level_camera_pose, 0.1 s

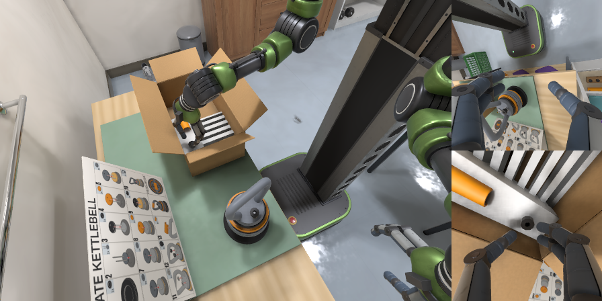R -157 607 461, -9 98 -16, 87 0 -49, 31, tips 0 -25 146, 12 24 147, -12 23 147. L 308 512 71, -3 90 43, 6 43 -90, 70, tips 0 44 145, 12 -43 147, -12 -43 147. Base. Camera 776, -4 83 55, 100 5 0
R461652365491598484587500451031t500500500i500500500m500500500 L577628268497590543506543410070t500500500i500500500m500500500 B500500500

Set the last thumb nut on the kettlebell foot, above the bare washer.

R461654365491598484587500451031m500499500
